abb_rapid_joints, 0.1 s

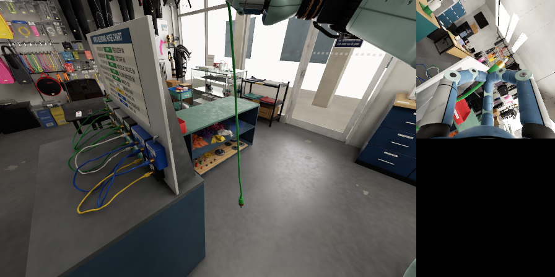R joints 35 -6 73 106 89 -18, 447 35 661, 52 84 17, 68 -53 51, 1, tips 0 -5 134, 6 6 129, -7 11 134. Torso joints 149. Base. Head -17 32. Camera 68 184 562, 81 -25 -52, -30 -95 0
MoveAbsJ [34.9,-5.6,73.0,106.1,88.6,-18.1], vmax, fine, tool0;
g_MoveTo 1.3;
Set_thumb [0.0,-4.6,134.1];
Set_index [6.2,6.0,128.8];
Set_middle [-7.0,10.6,134.3];
Set_torso [149.0];
Set_base [0.0,0.0,0.0];
Set_head [-17.3,31.7];

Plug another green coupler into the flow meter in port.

MoveAbsJ [34.8,-5.7,73.0,106.1,88.4,-18.2], vmax, fine, tool0;
g_MoveTo 13.6;
Set_thumb [0.0,15.8,116.0];
Set_index [-9.7,-5.3,113.7];
Set_middle [15.8,-8.8,108.1];
Set_base [-12.1,18.9,-1.6];
